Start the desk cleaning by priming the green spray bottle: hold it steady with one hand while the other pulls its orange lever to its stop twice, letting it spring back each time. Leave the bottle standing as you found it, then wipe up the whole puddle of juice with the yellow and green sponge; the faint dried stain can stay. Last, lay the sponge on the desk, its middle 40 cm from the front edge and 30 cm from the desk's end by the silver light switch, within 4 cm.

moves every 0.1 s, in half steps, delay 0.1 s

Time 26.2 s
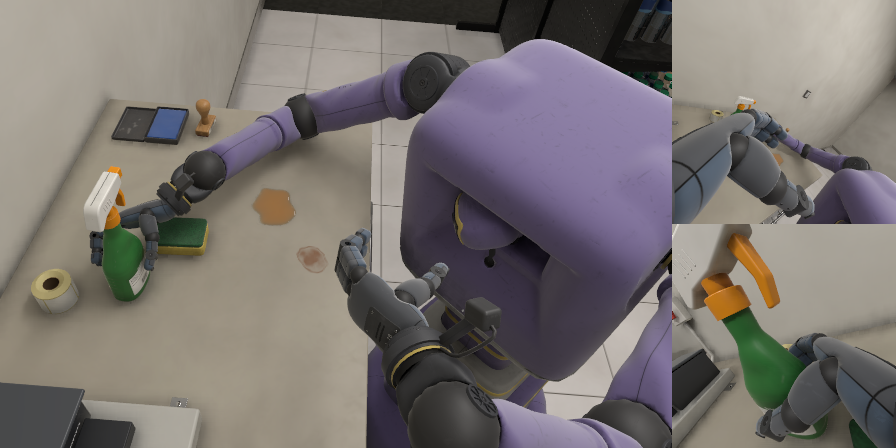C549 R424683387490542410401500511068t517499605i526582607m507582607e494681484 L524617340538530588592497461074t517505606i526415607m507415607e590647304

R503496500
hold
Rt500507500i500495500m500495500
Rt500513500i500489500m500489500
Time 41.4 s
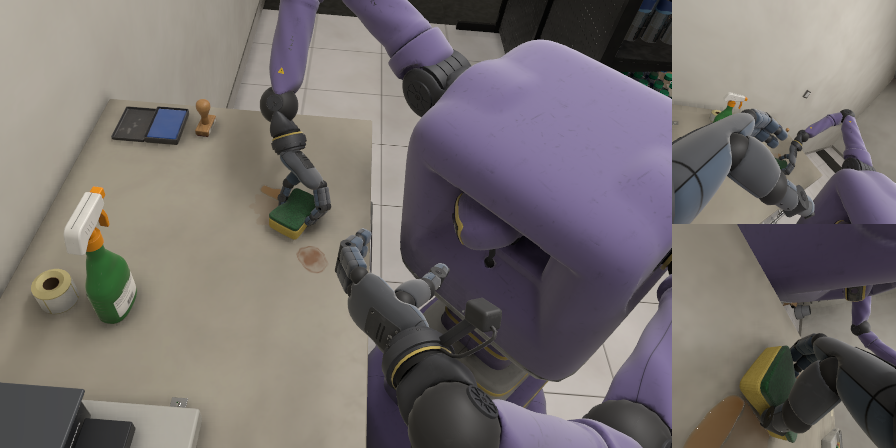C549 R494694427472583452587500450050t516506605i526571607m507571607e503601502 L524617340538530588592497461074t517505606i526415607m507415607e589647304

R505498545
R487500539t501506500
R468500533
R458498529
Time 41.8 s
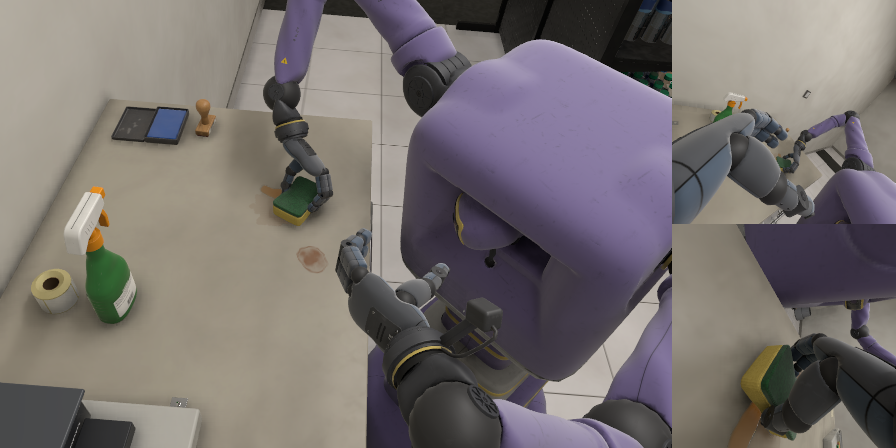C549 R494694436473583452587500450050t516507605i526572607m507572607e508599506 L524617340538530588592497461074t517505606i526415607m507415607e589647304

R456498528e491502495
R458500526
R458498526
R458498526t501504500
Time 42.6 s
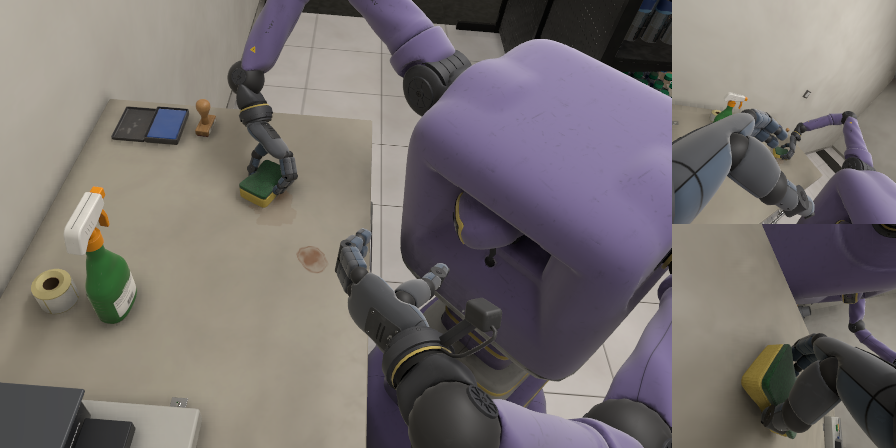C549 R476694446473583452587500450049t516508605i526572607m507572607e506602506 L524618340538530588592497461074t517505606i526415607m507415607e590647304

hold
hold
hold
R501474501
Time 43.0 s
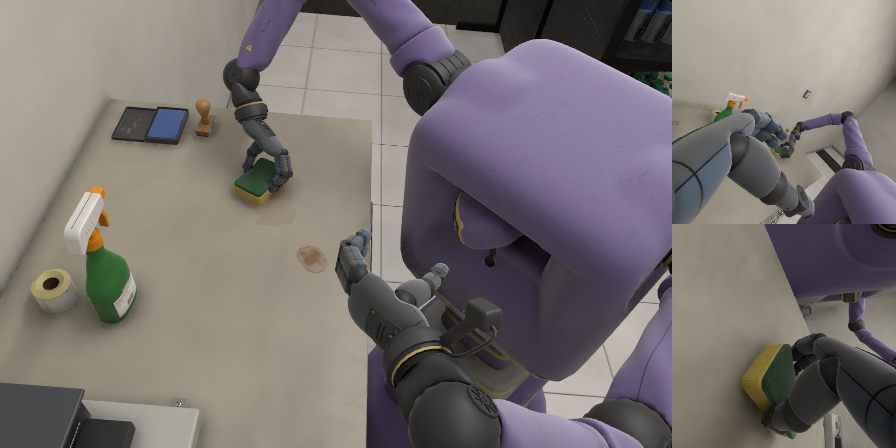C549 R474694447473583452587500450049t516508605i526572607m507572607e506603506 L524618340538530588592497461074t517505606i526415607m507415607e590647304

R497452500500502500500
R487444496500508500500
R473452492500518500500
R455470487500526500500
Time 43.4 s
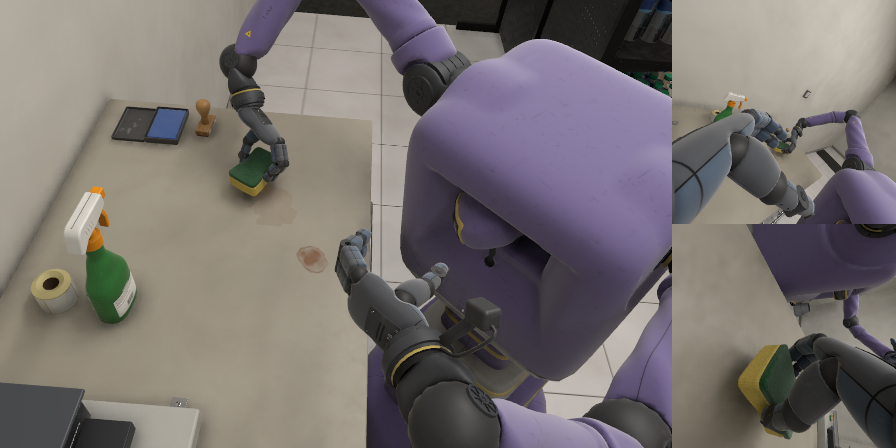C549 R471685447471583453585500447049t516507605i526572607m507572607e509598506 L524617340538530588592497461074t517505606i526415607m507415607e590647304

R441488485499532501500
R435498485500534503500
R437500484501536501500
R435498482500536500500
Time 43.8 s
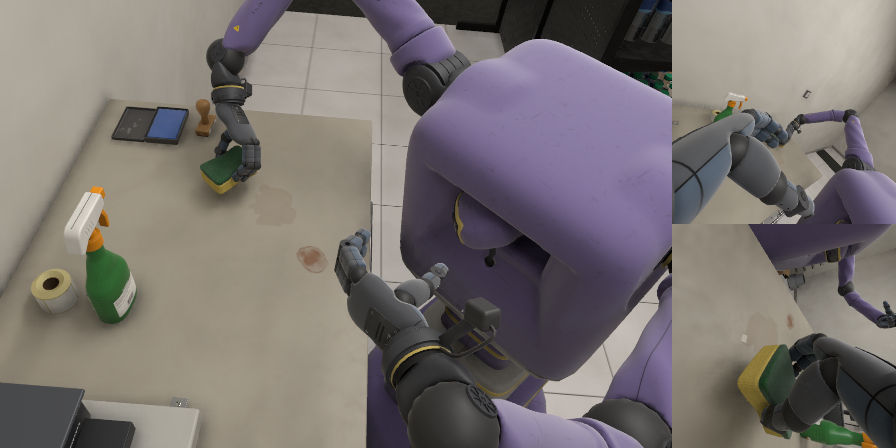C549 R458684444460583462570500428049t516507605i526572607m507572607e507598504 L524618340538530588592497461074t517505606i526415607m507415607e590647304

R435498482499534501500
R437498484500534503500e475510477
R437498484500534503500t500503500e473508473
R442498483500532503500
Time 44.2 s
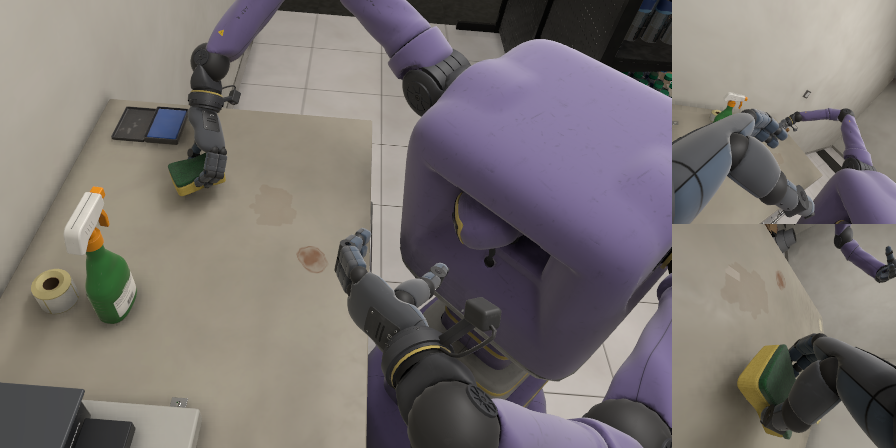C549 R443684440452584473548500412049t517507605i526572607m507572607e502601501 L524618340538530588592497461074t517505606i526415607m507415607e590647304

R448498486499530501500
R458502490500524500500
R468510490500518500500t500505500
R481520494500510503500
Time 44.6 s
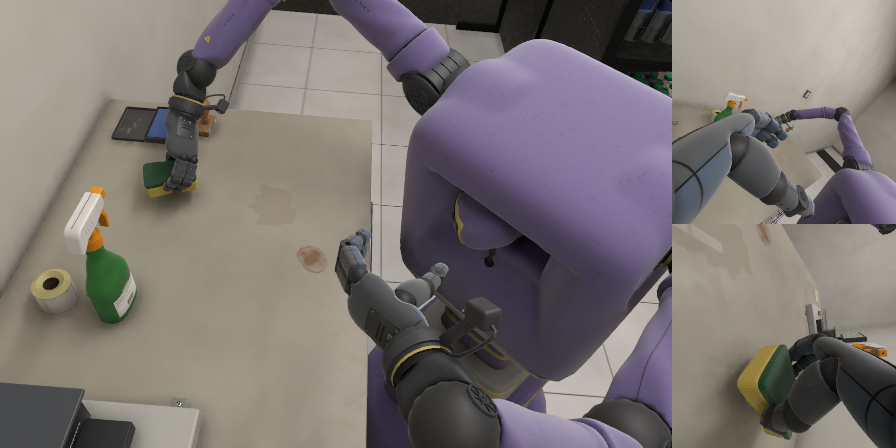C549 R432685438448584484530500404050t516507605i526572607m507572607e497603496 L524618340538530588592497461074t517505606i526415607m507415607e590647304

R493528499500506503500
R501530499
R504524498500500500500
R503512500
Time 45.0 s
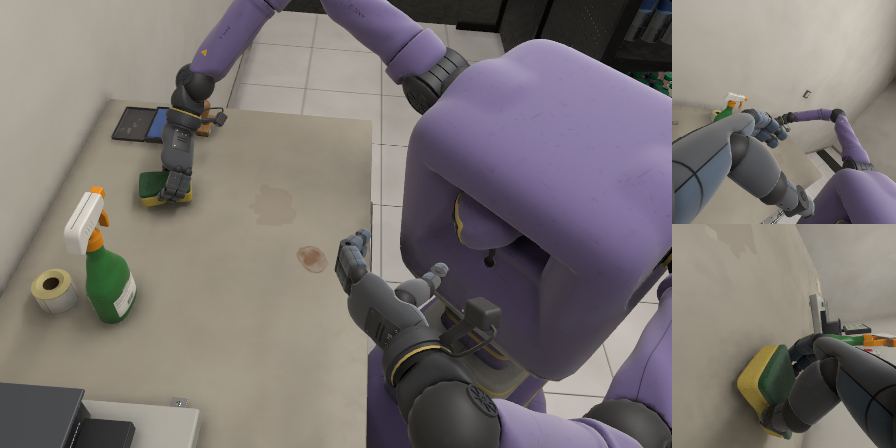C549 R430692437447583486525500403050t516507605i526572607m507572607e494607496 L524618340538530588592497461074t517505606i526415607m507415607e590647304

hold
R504496501
hold
hold
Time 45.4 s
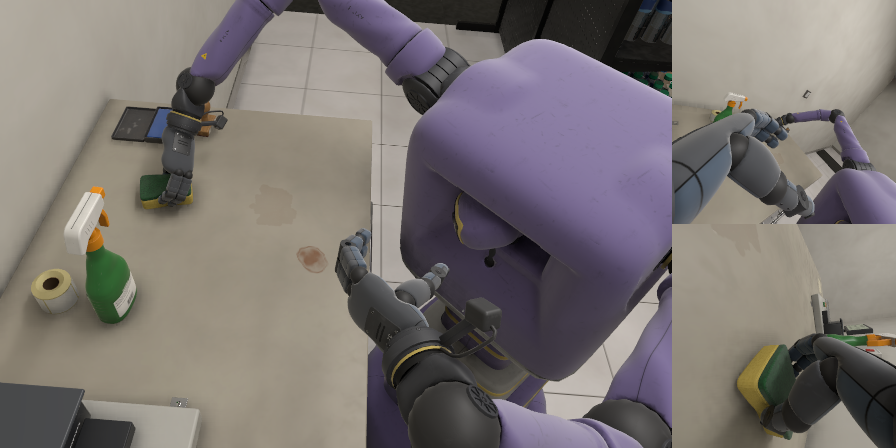C549 R429693437447583486526500403050t516507605i526572607m507572607e494609496 L524618340538530588592497461074t517505606i526415607m507415607e590647304

Rt500500501i500502500m500502500
Rt500492501i500510500m500510500
Rt501489501i500515500m500515500
Rt501488499i500514499m500514499
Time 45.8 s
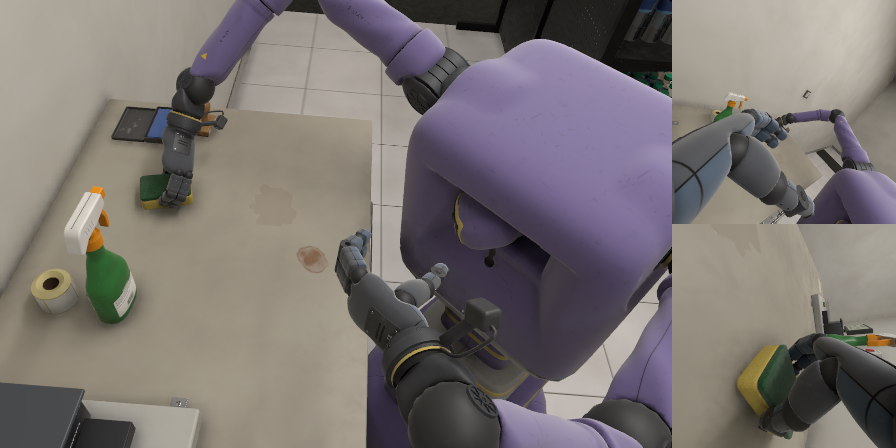C549 R429693437447583486526500403061t516502606i526578607m507578607e494609496 L524618340538530588592497461074t517505606i526415607m507415607e590647304

Ri500508499m500508499
hold
Rt500499500
hold
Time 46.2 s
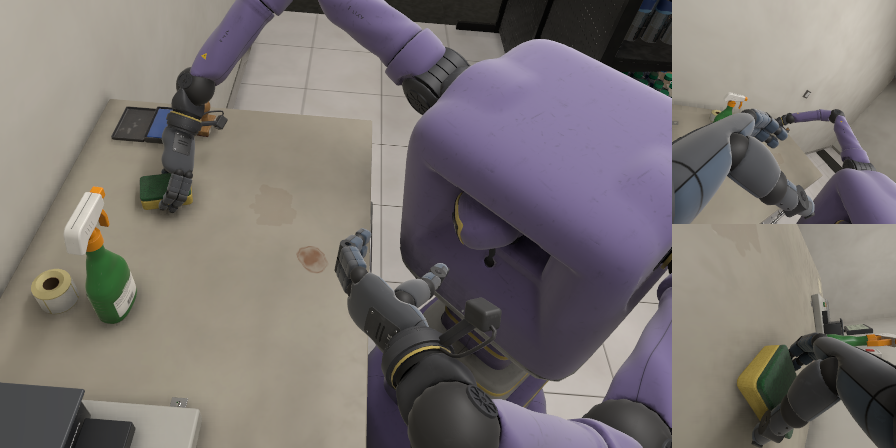C549 R429693437447583486526500403081t517492605i526588606m507588606e494609496 L524618340538530588592497461074t517505606i526415607m507415607e590647304

hold
R514476502
R524454506
R535436509
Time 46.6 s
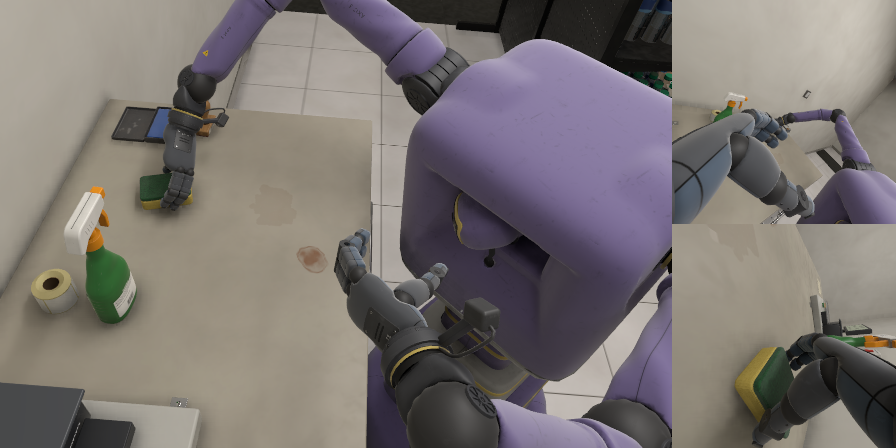C549 R431690437447583486526500403080t517492605i526588606m507588606e495608496 L524618340538530588592497461074t517505606i526415607m507415607e590647304

R540430512
R539428511
R537430509
R533438508
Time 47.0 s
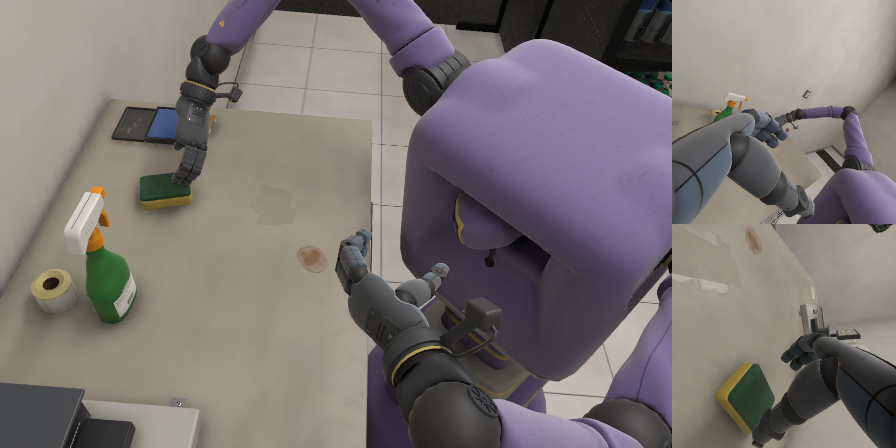C549 R439676439446583486526500403080t517492605i526588606m507588606e504596498 L524617340538530588592497461074t517505606i526415607m507415607e590647304

R527448508
R522460506
R516472503500502500500
R510484501
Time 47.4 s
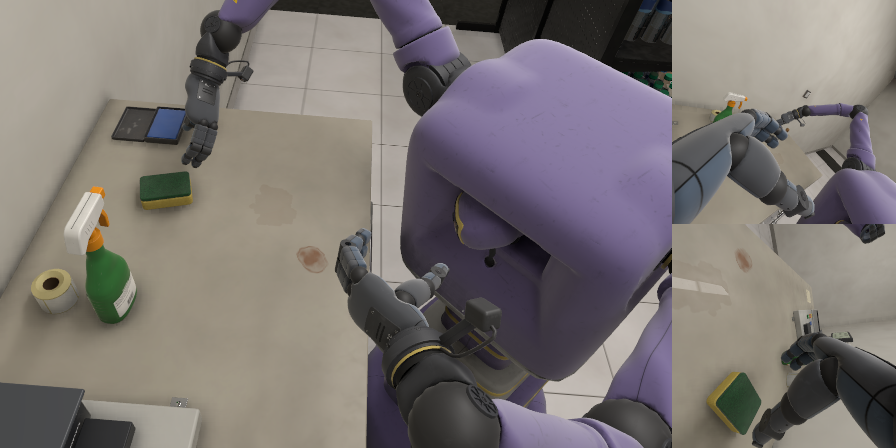C549 R444666441446583486526500403080t517492605i526588606m507588606e512587498 L524618340538530588592497461074t517505606i526415607m507415607e590647304

hold
hold
hold
hold
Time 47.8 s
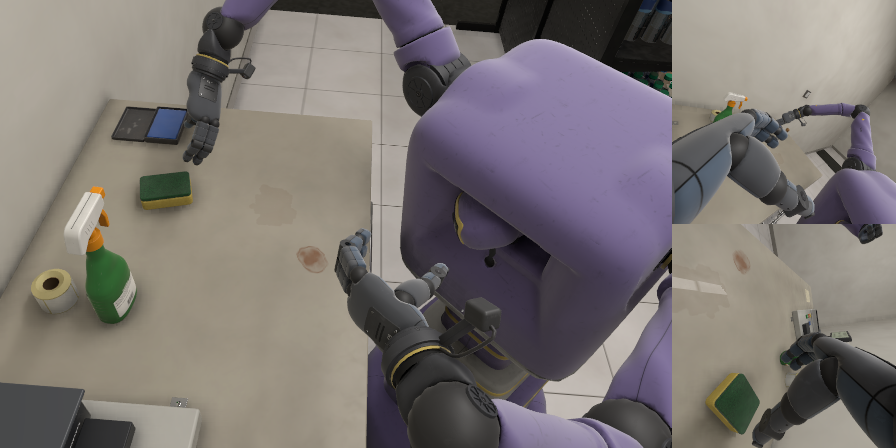C549 R444665441446583486525500403080t517492605i526588606m507588606e514586498 L524618340538530588592497461074t517505606i526415607m507415607e590647304

hold
hold
hold
hold
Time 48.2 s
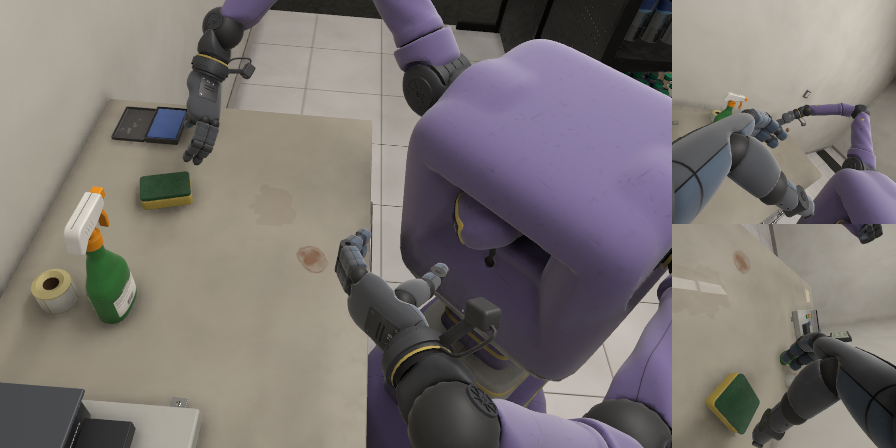C549 R444665441446583486525500403080t517492605i526588606m507588606e514586498 L524618340538530588592497461074t517505606i526415607m507415607e590647304

hold
hold
hold
hold
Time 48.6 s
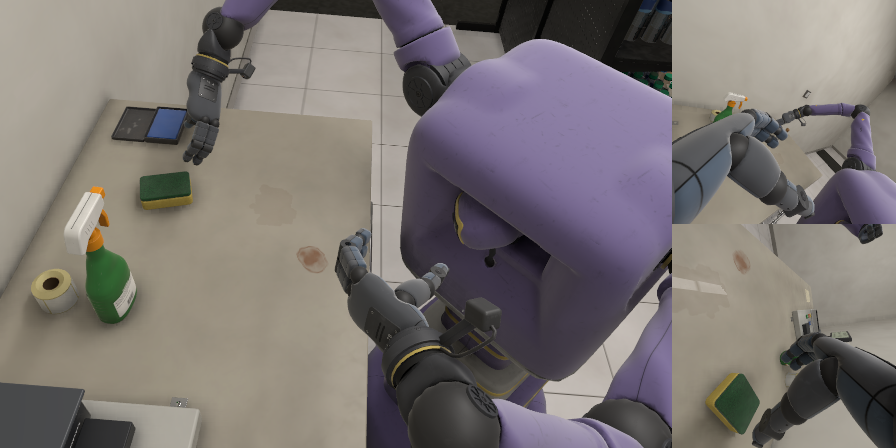C549 R444665441446583486525500403080t517492605i526588606m507588606e514586498 L524618340538530588592497461074t517505606i526415607m507415607e590647304

hold
hold
hold
hold
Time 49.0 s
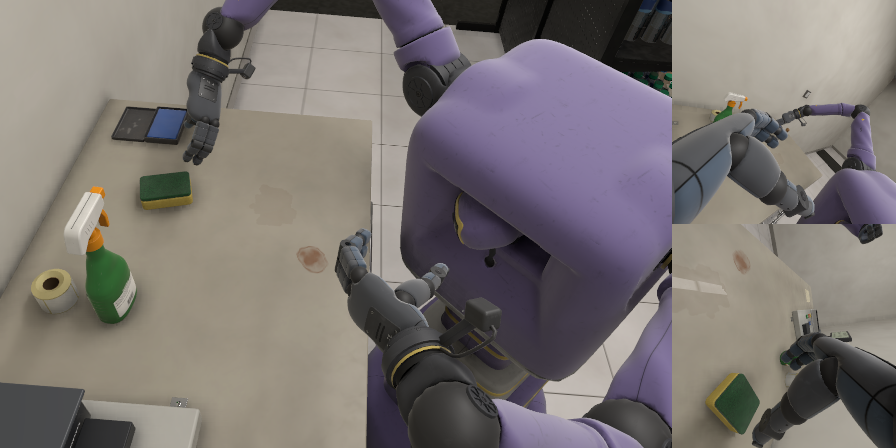C549 R444665441446583486525500403080t517492605i526588606m507588606e514586498 L524618340538530588592497461074t517505606i526415607m507415607e590647304

done
